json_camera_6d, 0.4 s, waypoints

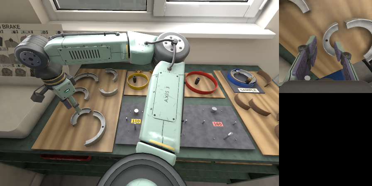R -272 55 504, 1 67 74, 81 43 -40, 40. Base. Camera 490, 0 -67 -74
{"arm": {"position": [-0.272, 0.055, 0.504], "rotation": [0.589, -0.604, 0.537, 0.808, 0.433, -0.400], "gripper": 0.040}, "base": [0.000, 0.000, 0.000]}

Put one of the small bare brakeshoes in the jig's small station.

{"arm": {"position": [-0.273, 0.084, 0.531], "rotation": [0.595, -0.599, 0.536, 0.804, 0.441, -0.399], "gripper": 0.040}, "base": [0.000, 0.000, 0.000]}
